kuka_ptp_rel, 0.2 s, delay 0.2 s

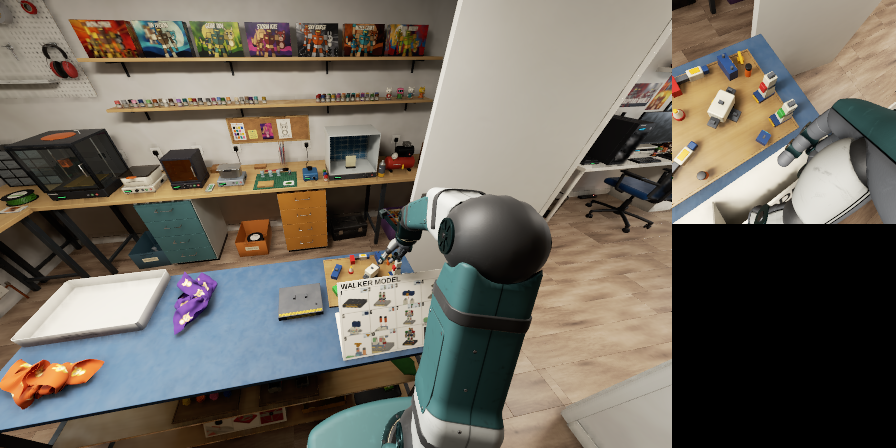R joints 16 15 113 38 56, 530 -99 1125, 1 52 -86, 37 -80 -47, 28, tips 15 17 125, 15 76 126, 6 44 74. Torso joints 743. Base. Head -9 38. Camera 25 160 1708, 78 -12 -62, -15 -99 0

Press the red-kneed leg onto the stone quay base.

PTP_REL {A1 -0.06, A2 0.35, A3 -0.26, A4 -0.68, A5 -3.48}
GRIP(20.1)
SET_thumb({thumb_x 0.0, thumb_y 7.7, thumb_z -1.0})
SET_index({index_x 0.0, index_y -8.2, index_z -1.0})
SET_middle({middle_x 0.2, middle_y 0.0, middle_z -1.6})
